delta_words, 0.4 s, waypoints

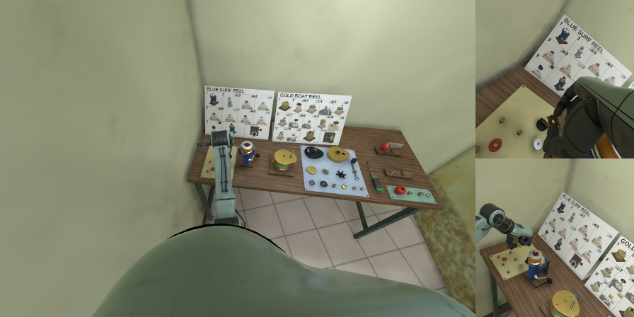R -74 754 616, 0 100 3, 10 -3 99, 8, tips 23 36 129, 24 74 130, 8 53 80, -13 50 71. Camera 884, 0 80 60, 100 0 0

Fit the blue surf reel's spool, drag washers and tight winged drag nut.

R right 74 up 64 near 7 ccw 1 close 3t500501498i501496499m500500500r500500500
